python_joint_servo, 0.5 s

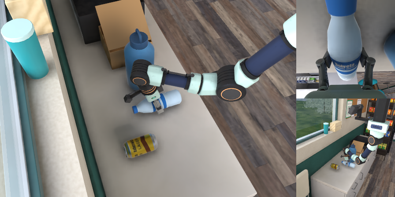R joints 29 19 79 -8 -111 -31, 335 -220 25, -27 0 -96, -1 -100 0, 63. Torso joints 187. Camera 597 378 992, -20 -54 -82, -94 35 0
arm.servo_j([0.506, 0.331, 1.371, -0.139, -1.945, -0.535])
arm.gripper.move(0.063)
torso.move(0.187)

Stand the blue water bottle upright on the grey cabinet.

arm.servo_j([0.534, 0.229, 1.622, -0.056, -1.934, -0.554])
arm.gripper.move(0.053)
